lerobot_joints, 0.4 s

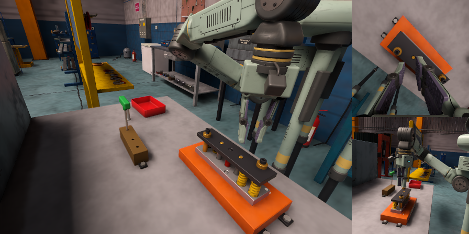R joints -12 116 -70 104 -59 101 45, 361 404 171, 0 0 -100, 98 -18 0, 22. Torso joints 601. Base. Camera 497 738 364, 8 -89 -45, -99 -10 3
{"j1.pos": -11.7, "j2.pos": 116.0, "j3.pos": -69.5, "j4.pos": 104.3, "j5.pos": -59.1, "j6.pos": 101.3, "j7.pos": 44.5, "grip.pos": 19, "t1.pos": 601.3, "forward.pos": 0.0, "left.pos": 0.0, "turn_left.pos": 0.0}

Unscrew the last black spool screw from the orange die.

{"j1.pos": -16.7, "j2.pos": 115.8, "j3.pos": -71.9, "j4.pos": 102.8, "j5.pos": -60.4, "j6.pos": 100.0, "j7.pos": 98.3, "grip.pos": 19, "t1.pos": 601.5, "forward.pos": 0.0, "left.pos": -0.1, "turn_left.pos": 0.0}
